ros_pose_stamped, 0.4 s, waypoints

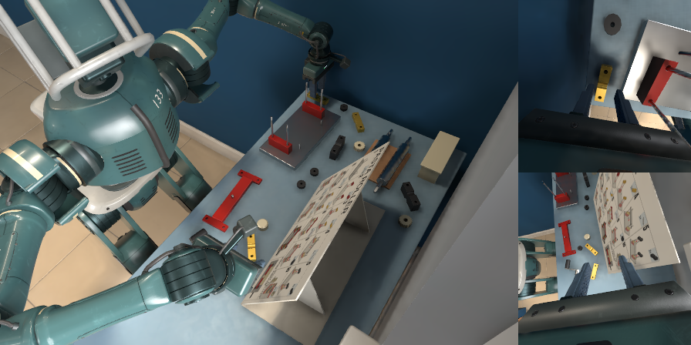R 457 -90 278, -7 57 -82, 100 5 -5, 50. L 208 602 46, 0 0 -100, -6 -100 0, 38. Base. Camera 698 -301 950, -40 45 -80, 81 59 -7
right_pose: {position: {x: 0.4572, y: -0.0900, z: 0.2781}, orientation: {x: -0.664, y: -0.685, z: -0.188, w: 0.232}}
right_gripper: {position: 0.0503}
left_pose: {position: {x: 0.2084, y: 0.6018, z: 0.0455}, orientation: {x: -1.000, y: 0.028, z: 0.000, w: 0.000}}
left_gripper: {position: 0.0376}
base: {forward: 0.0000, left: 0.0000, turn_left: 0.000}

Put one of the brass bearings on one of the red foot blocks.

right_pose: {position: {x: 0.4575, y: -0.0899, z: 0.2780}, orientation: {x: -0.665, y: -0.685, z: -0.188, w: 0.232}}
left_pose: {position: {x: 0.2096, y: 0.6062, z: 0.0134}, orientation: {x: -1.000, y: 0.025, z: 0.001, w: 0.000}}
base: {forward: -0.0001, left: 0.0001, turn_left: 0.000}
